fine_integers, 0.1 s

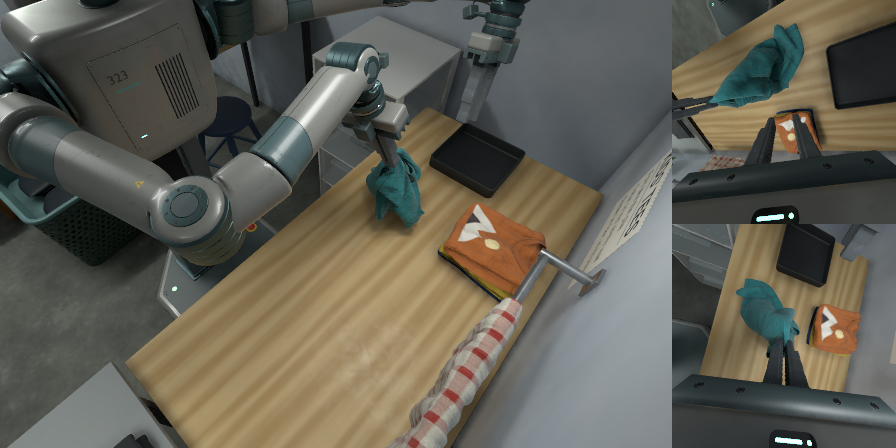R 527 275 1034, 19 33 -92, 97 9 23, 5. L 592 473 1070, 11 -36 -93, 17 93 -34, 32. Base. Camera 822 -233 1608, -38 43 -82, 75 67 0
52718,27519,103424,-19849,-22590,-5866,511,59172,47262,107017,2250,29438,-5372,3214,0,0,0

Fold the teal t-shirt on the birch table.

53419,24348,108708,-20662,-22814,-6017,0,58865,46663,108089,2154,29119,-6651,3214,-3,-3,-2
